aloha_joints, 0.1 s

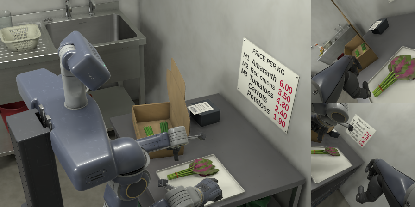R joints -2 -17 20 135 35 -67 -29, 391 -196 192, 36 11 -93, 89 28 37, 29, tips 16 17 107, 16 77 108, 6 44 74, -10 40 66, -21 39 60. L joints -17 25 -17 89 -39 -116 84, 469 142 118, 4 9 -99, -36 -93 -10, 26, tips 17 -18 106, 16 -75 107, 6 -44 74, -10 -40 66, -21 -39 60. Torso joints 659. Base. Camera -271 -969 1247, 42 72 -55, 86 -51 0
[-0.300, 0.439, -0.298, 1.545, -0.687, -2.018, 1.472, 0.27, 0.017, -0.018, 0.106, 0.016, -0.075, 0.107, 0.006, -0.044, 0.074, -0.010, -0.040, 0.066, -0.021, -0.039, 0.060, -0.042, -0.296, 0.352, 2.363, 0.618, -1.170, -0.509, 0.30, 0.016, 0.017, 0.107, 0.016, 0.077, 0.108, 0.006, 0.044, 0.074, -0.010, 0.040, 0.066, -0.021, 0.039, 0.060, 0.659, 0.000, 0.000, 0.000]

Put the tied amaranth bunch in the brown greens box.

[-0.348, 0.545, -0.229, 1.337, -0.604, -1.990, 1.652, 0.27, 0.017, -0.018, 0.106, 0.016, -0.075, 0.108, 0.006, -0.044, 0.074, -0.010, -0.040, 0.067, -0.021, -0.039, 0.060, -0.042, -0.297, 0.352, 2.363, 0.619, -1.170, -0.510, 0.30, 0.015, 0.017, 0.106, 0.016, 0.078, 0.107, 0.006, 0.044, 0.074, -0.010, 0.040, 0.066, -0.022, 0.039, 0.059, 0.659, 0.000, 0.000, 0.000]
